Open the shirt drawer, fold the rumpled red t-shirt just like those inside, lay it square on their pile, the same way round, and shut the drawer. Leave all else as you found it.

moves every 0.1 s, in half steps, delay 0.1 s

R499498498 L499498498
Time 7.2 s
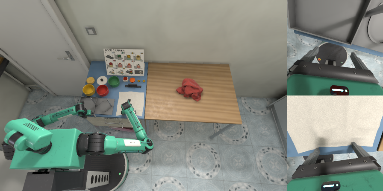C563 R447861380501600500600499503110e487805296 L347857374500600500600500503110e259809345

R499478494 L498492496
R502446486 L495484494
R504426480 L493478490
R506422479 L494476487
R506422479 L493476490
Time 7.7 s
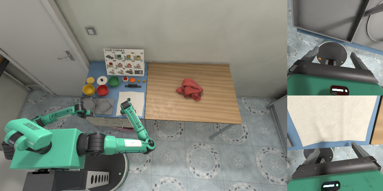C563 R448850377501600500600499503110e490801295 L347853373500600500600500503110e258808345

R505422482 L494476492
R505422482e530458508 L494476492
R504422480e546432513 L493478490
R506422480e552416515 L495478489
R506422480e544420512 L495478489
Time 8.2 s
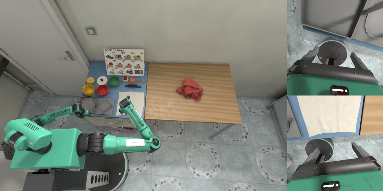C563 R449829372501600500600499503110e499789296 L346847370500600500600500503110e257807345

R504442485e529442508 L494482492
R500474491e512474506
Re502496504
L499498498
hold
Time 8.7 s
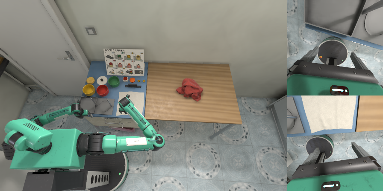C563 R450820370501600500600499503110e506776297 L345845369500600500600500503110e256807346

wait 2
R496496497 L498498496
hold
L496498497
R498498496
hold
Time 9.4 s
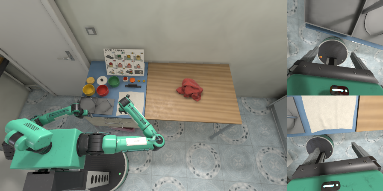C563 R450819370500600500600500503110e506777297 L345844369500600500600500503110e256807346

hold
B495496499
B488490498
B480483496
B473477494
B466472493
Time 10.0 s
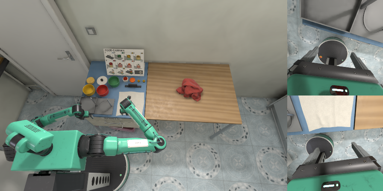C563 R454819365501600500600499502110e511776291 L349845365500600499600500502110e261807342

B460467492
B455463491
B452460490
B449458490
B448457490
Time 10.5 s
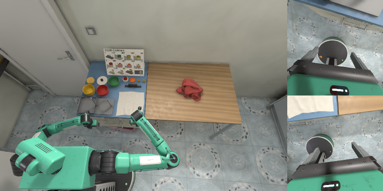C563 R477819339501600500600499499110e530776264 L371844343500600500600500499110e282807323

B448458489
B449459489
B453461490
B457464491
B462468492
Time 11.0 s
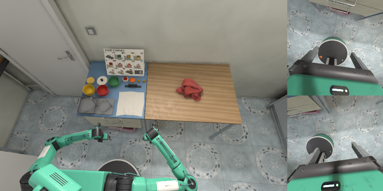C563 R503819307500600500600500495110e553777231 L398844315500600500600500495110e307807298

B468473494
B474478495
B482485496
B490492498
hold
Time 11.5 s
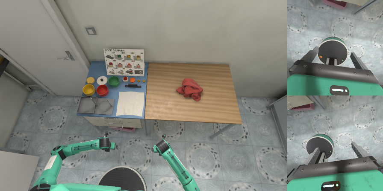C563 R518819288500600500600500493110e566777211 L413844298500600500600500493110e322807284

hold
hold
hold
hold
L493510511506510506460
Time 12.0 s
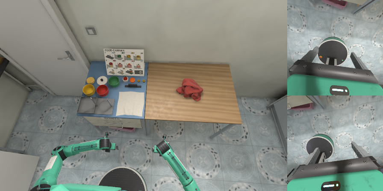C563 R518819288501600500600499493110e567776209 L413844298500600500600500493110e323807283

L486522527512520512460
L485526533515522512460
R497498499 L487524532515522512460
L486524530515524512476
L486522530515524512500
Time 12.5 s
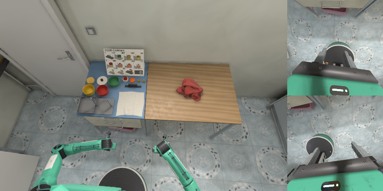C563 R518819287501600500600499493110e567776209 L411850304492599510597510478048e323804286

L487524532515522512500
L488524533516522511500
L488524531515524512500
L487522529515524512500
L488522531515522512500
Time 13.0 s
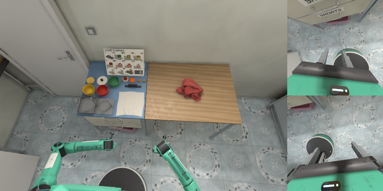C563 R518819287501600500600499493110e567777209 L408857313484595526588526459045e323800290

L488524531513522510500
L488522531513524510500
L487522532515524512500e501484513
L488522531515522512500e504486514
L491522531515522512500
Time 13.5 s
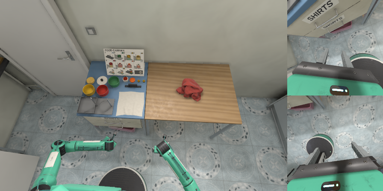C563 R518819287501600500600499493110e567776209 L405864322481589542573541446045e324797293

L491522531515524512500
L488522531515524512500
L488522531515522512500
L490522530515522512500
L490522530515524512500
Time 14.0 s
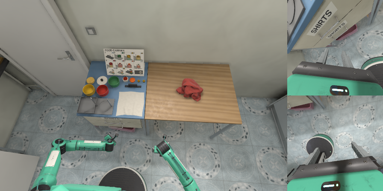C563 R518819287501600500600499493110e567777209 L402870331482580558555557439045e324795295

L490522530516524511500
L490520530516522511500e504492507
L492522529515522512500
L493522530512524512500
L493522530513524510500
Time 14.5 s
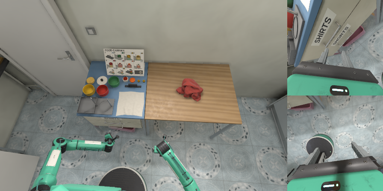C563 R518819287501600500600499493110e567776209 L400877339487569572534571438045e326794296

L490520530515522512500
L492520529515522512500
L494520529515524512500
L493522528515524512500
L492522529515524512500e512500504
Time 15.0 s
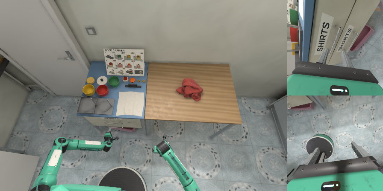C563 R518819287501600500600500493110e567777209 L399883348497557582511582443045e327794296

L492520526513522510500e512500504
L495510515509512506500
hold
L499498498
hold
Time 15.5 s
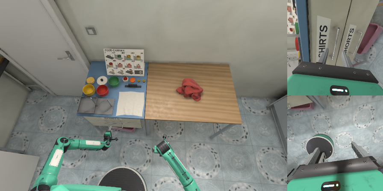C563 R518819287501600500600499493110e567777209 L398887353505550587497587451045e329794297

hold
hold
L498508513500500500493
L499518529
L498522534
L498522534499500498500
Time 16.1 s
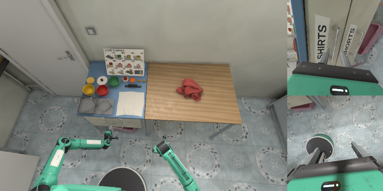C563 R518819287501600500600499493110e567777209 L398890358505550587497587450038e331796296

L499522533
L498520532
L498518527e528504499
L499512522
L499510522
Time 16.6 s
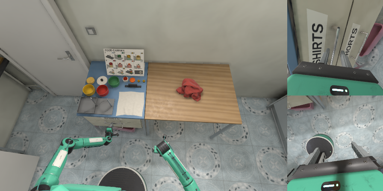C563 R518819287501600500600499493110e567777209 L398896367505550586497587450038e337798295

L500510519
L498504513
L499500503
hold
hold
L499498498500502500463
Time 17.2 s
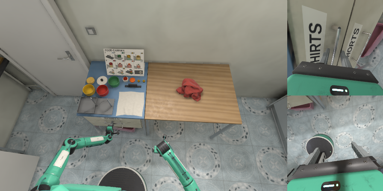C563 R518819287501600500600499493110e567776209 L398898370505550586497587450038e341799295

hold
L497498499500500500500
hold
hold
hold
hold
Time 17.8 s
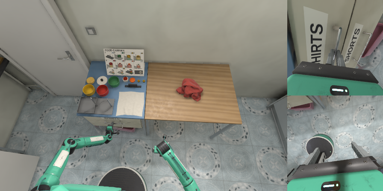C563 R518819287500600500600500493110e567777209 L398898371506550587497587450010e341799295

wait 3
L498504489
L497502480
L495502465
L495500449
L495500442
L495500442
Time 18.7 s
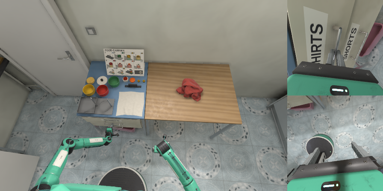C563 R518820288500600500600500493110e567776209 L397898365506550587497587450010e338799295

L495500442
L495500442
L495500442
L497500441
L497500441
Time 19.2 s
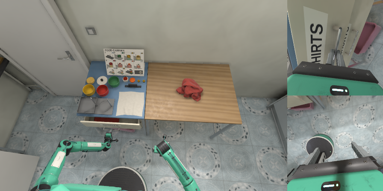C563 R518819288500600500600500493110e567776209 L396898351506550587497587450010e332801292

L497500441
L497500441
L498500443
L498500443
L498500440
